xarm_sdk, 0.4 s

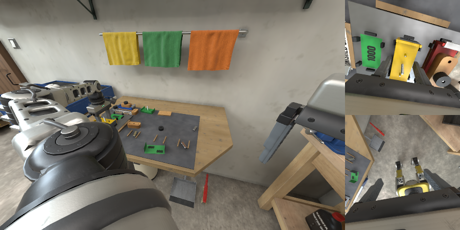R 278 29 281, 0 0 -100, 0 -100 0, 110. L 72 751 35, 0 0 -100, -75 -66 0, 58. Base. Head 56 32. Camera 90 74 428, 47 70 -54, 83 -56 0
right.set_servo_cartesian([278.1, 28.8, 281.3, 180.0, 0.0, 0.0])
right.set_gripper_position(850)
left.set_servo_cartesian([72.2, 750.5, 34.9, -179.8, 0.1, -48.8])
left.set_gripper_position(449)
base.move(0.0, 0.0, 0.0)
head.move(56.0, 32.4)

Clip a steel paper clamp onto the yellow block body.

right.set_servo_cartesian([278.1, 28.8, 281.7, 180.0, 0.0, 0.0])
left.set_servo_cartesian([72.5, 750.5, 56.2, -179.8, 0.0, -48.7])
